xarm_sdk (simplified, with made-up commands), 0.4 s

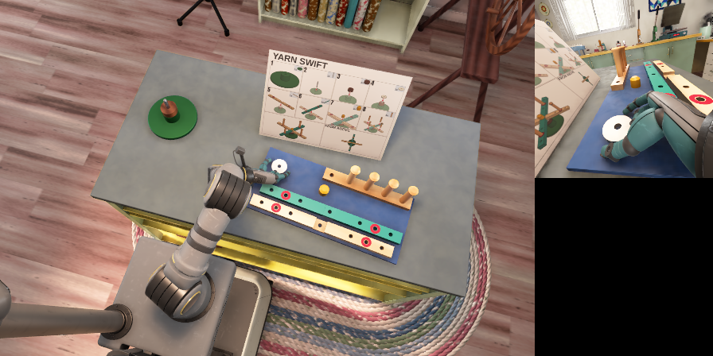R 515 -133 18, 77 -28 -57, -33 -94 0, 42, tips 13 2 105, 13 76 105, 6 37 62. Base. Camera 44 -230 1184, 34 10 -94, 27 -96 0
arm.set_servo_cartesian([515.3, -133.2, 17.6, 179.6, -55.0, -19.2])
arm.set_gripper_position(445)
arm.move_thumb(13.3, 1.8, 104.6)
arm.move_index(12.9, 76.5, 105.3)
arm.move_middle(5.6, 36.7, 62.4)
base.move(0.0, 0.0, 0.0)

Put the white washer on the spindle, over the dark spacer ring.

arm.set_servo_cartesian([515.4, -133.4, 17.0, 179.5, -55.0, -19.1])
arm.set_gripper_position(354)
arm.move_thumb(12.7, 7.4, 104.5)
arm.move_index(13.0, 68.4, 105.3)
arm.move_middle(5.6, 36.6, 62.3)
base.move(0.2, 0.2, 0.0)
